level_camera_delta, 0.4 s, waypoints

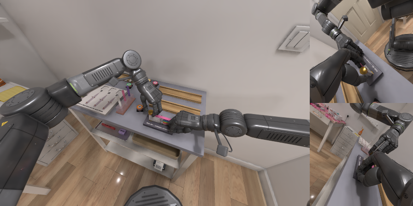R 87 415 242, -40 91 15, -85 -42 32, 0, tips 15 41 121, 24 49 125, 6 48 125, -10 43 56, -22 42 51. L -14 362 308, 0 100 -1, -80 1 60, 28, tips 16 -24 125, 24 -68 126, 6 -67 126, -10 -41 59, -22 -41 53. Base. Head -8 38. Camera 448, 1 71 71, 100 -2 0

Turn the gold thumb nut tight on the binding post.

R500501500t500500500i499499499m500498499r499499500l500500500 L500500500501479500501t500499499i500499500m500499499r500500504l500500503 E500500
